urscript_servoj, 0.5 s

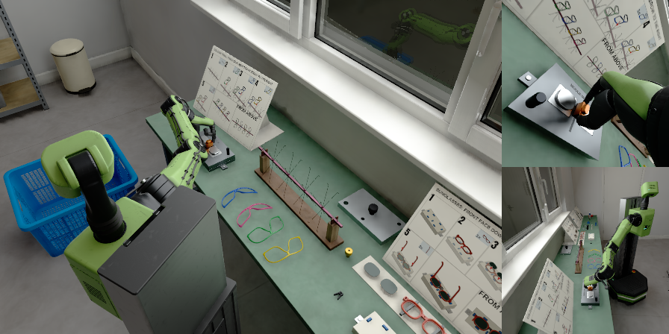R joints 37 55 45 -103 68, 340 -704 55, -29 13 -95, -45 -89 1, 16, tips 15 26 124, 16 67 125, 7 45 63, -10 43 56. Torso joints 558. Base. Camera -505 304 1151, 39 -61 -69, -86 -51 -3
servoj([0.6425, 0.9615, 0.7875, -1.8024, 1.1821])
rq_move(213)
set_thumb([0.015, 0.026, 0.124])
set_index([0.016, 0.067, 0.125])
set_middle([0.007, 0.045, 0.063])
set_ring([-0.010, 0.043, 0.056])
set_torso([0.558])
set_base([0.000, 0.000, 0.0000])

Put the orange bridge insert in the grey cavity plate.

servoj([0.6367, 0.9519, 0.7678, -1.7745, 1.1863])
rq_move(253)
set_thumb([0.016, 0.039, 0.121])
set_index([0.017, 0.054, 0.122])
set_ring([-0.010, 0.042, 0.056])
